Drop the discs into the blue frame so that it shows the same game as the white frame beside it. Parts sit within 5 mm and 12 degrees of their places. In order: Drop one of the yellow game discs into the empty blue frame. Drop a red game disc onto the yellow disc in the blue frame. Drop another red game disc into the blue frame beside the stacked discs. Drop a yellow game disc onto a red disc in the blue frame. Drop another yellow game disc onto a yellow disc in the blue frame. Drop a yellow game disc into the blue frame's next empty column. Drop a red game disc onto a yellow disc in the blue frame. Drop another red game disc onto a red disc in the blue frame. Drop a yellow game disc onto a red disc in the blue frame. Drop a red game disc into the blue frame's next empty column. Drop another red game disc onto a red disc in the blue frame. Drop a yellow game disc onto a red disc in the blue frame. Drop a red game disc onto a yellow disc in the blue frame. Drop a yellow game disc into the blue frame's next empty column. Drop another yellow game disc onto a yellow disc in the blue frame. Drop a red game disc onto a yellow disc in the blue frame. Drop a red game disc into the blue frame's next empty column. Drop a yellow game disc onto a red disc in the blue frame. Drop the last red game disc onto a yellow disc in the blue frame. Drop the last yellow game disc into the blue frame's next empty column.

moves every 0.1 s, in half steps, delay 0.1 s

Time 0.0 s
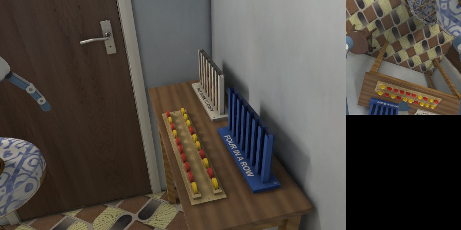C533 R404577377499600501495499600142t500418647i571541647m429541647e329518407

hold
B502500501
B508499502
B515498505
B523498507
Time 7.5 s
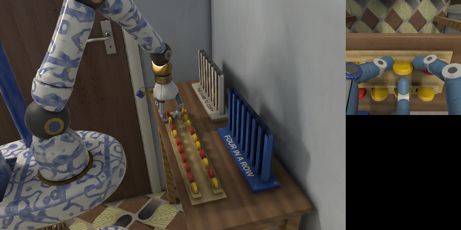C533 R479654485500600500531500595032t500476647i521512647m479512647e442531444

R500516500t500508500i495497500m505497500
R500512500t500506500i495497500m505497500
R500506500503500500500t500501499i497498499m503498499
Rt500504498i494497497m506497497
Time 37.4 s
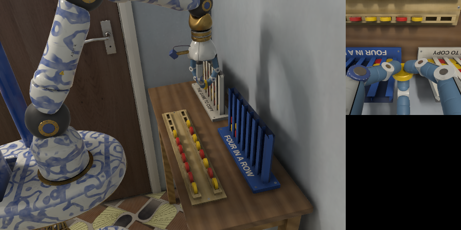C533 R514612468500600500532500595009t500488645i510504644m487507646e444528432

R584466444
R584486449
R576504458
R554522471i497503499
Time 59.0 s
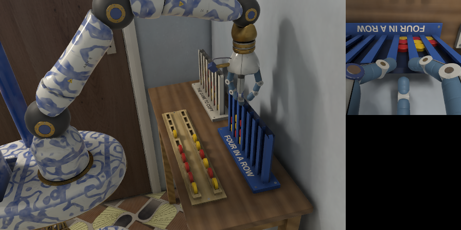C533 R538615444500600500532500595026t500479646i517508645m480512647e461538426

R489490501
R472482504
R443482513t500499501
R416488518
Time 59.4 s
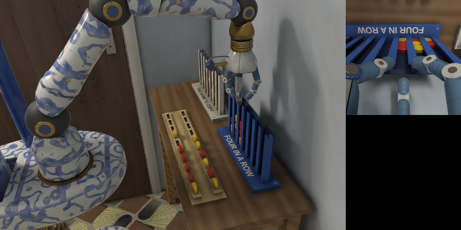C533 R536614445500600500532500595030t500477646i520511646m480512647e458536426

R396498525t500499500
R390508529
R391518534
R397526536
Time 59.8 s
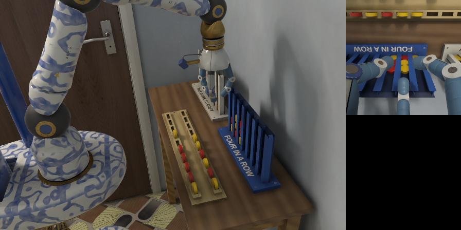C533 R516613450501600500532500595031t500476647i520511646m479512647e442526425

R400538539
R404548540501500501500
R417564535
R432580530
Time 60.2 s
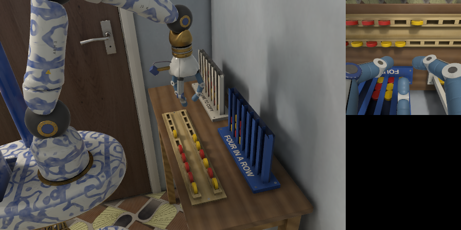C533 R495621458501600500532500595031t500476646i520511646m479512647e430521425

R454596521
R471602514
R486592509
R494574503
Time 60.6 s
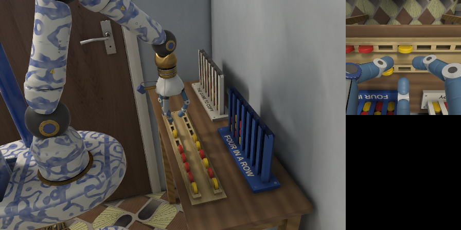C533 R484640463500600500532500595031t500476646i520511646m479512647e434523429

R499554501
R500538500
R500520500
hold
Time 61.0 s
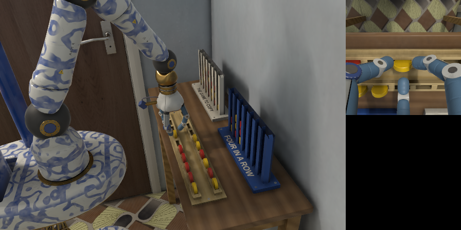C533 R483653463500600500532500595031t500476646i520511646m479512647e441527433

hold
hold
R500508500t500504500i496498500m505497499
R500514500t500510500i491495500m509495499
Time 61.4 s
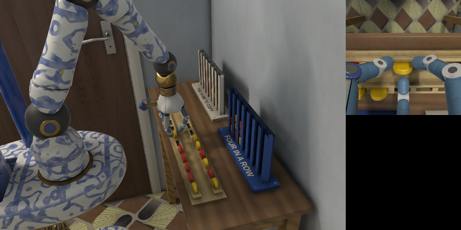C533 R483654463500600500532500595031t500476646i520511646m480512647e442527433

R500514500t500502499i498499499m503498498
R500510500t500505498i493496497m507496497
Rt500503500i498499500m502499500
Rt500502501
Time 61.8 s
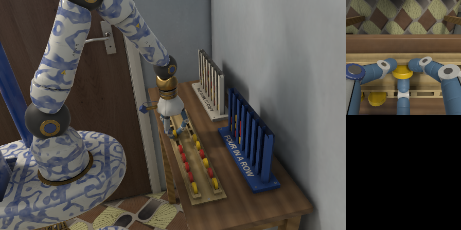C533 R483656463500600500532500595017t500482645i514508645m486508645e444528435

Rt500502502i503502502m496502502
Rt500499500i500501500m499500500
R500498500t500503498i496498498m504498498
R500484500t500507496i490494495m510494495
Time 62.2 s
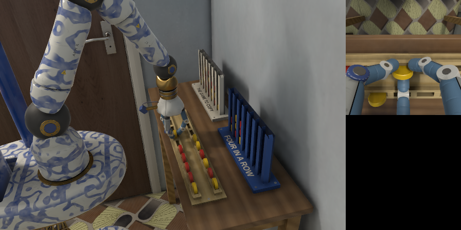C533 R483656463500600500532500595017t500484647i514508646m485509646e444528435

R501464499t500501501i499499501m501500501
R507436495t500499501i501501501m500500501
R515414492t500501500i498501500m505497498
R529404486t500504497i494498496m508495495
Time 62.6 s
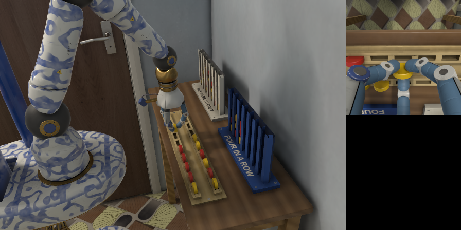C533 R484647463501600500532500595013t500486646i512506646m486508647e439526432

R542400481
R555404475t500505498i493497497m508495496
R564410471i494499498
R571418467i495500499
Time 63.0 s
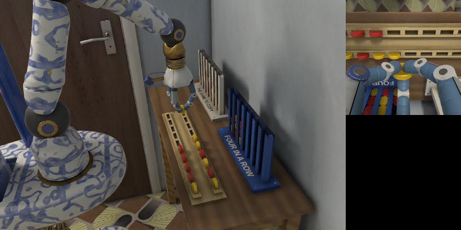C533 R493626459500600500532499595008t500488644i509503644m487507646e432522426

R578426465m509495496
R585434466i496501499
R592442467i495502499m509494495
R598458470
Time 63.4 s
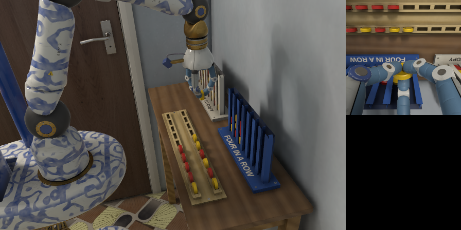C533 R510611452500600501532499595007t500489645i509503644m487508646e436523424

R605472471
R604490475
R595506481
R569522487499500499500i495502498
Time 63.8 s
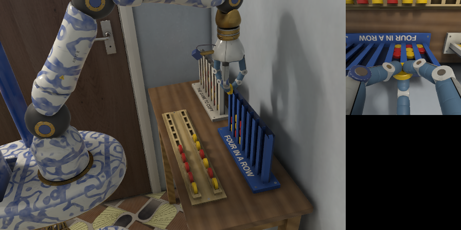C533 R530606446499600501532500595007t500489645i509503644m487507646e451531425

R543534491
R520534496
R507528498
R500516500
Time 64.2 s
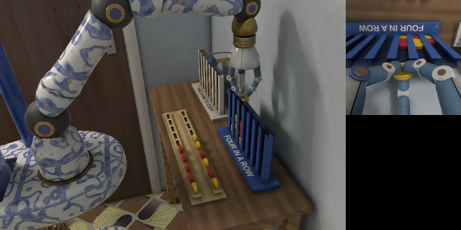C533 R539612444500600500532500595007t500489645i509503644m487507646e460538425

R500506500t500502499i495503499
hold
hold
R499502501i497502499m507495496
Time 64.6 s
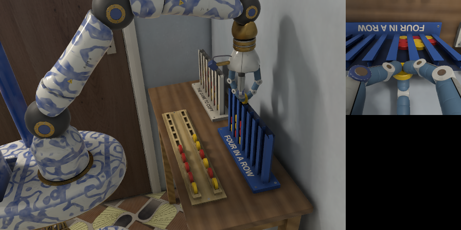C533 R539614444500600500532500595007t500489645i509504644m487507646e461538425

R499506501t500501500i499501500m502498499
R499506501t500499500i501500500m499500500
R500504500t500498500i501501500m499501500
R500502500t500497500i502501500m499501500
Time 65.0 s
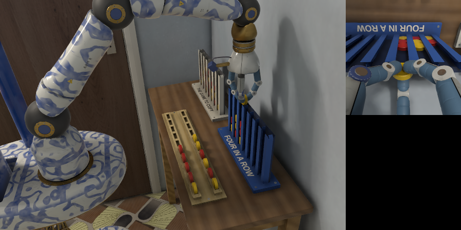C533 R538615445500600500532500595009t500488645i509503645m485508647e461538426

Rt500497500i503502500m499501499
Rt500494501i507504501m495503500
Rt500492501i509506501m494503500
Rt500492501i508506501m495503500
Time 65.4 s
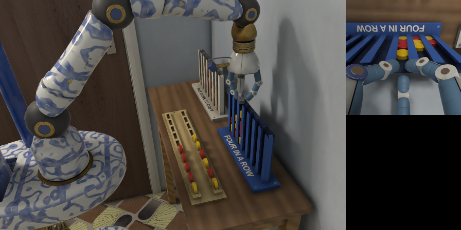C533 R538615445500600500532500595018t500483645i514506645m483510646e461538426

R500498500i505505501m498501500
R490490499t500497501i503503501
R476482497
R447482495
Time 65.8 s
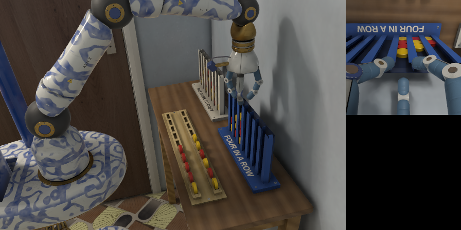C533 R537614444500600500532500595030t500477646i520511646m480512646e460537425

R422488491
R403498490
R395508491
R393522492
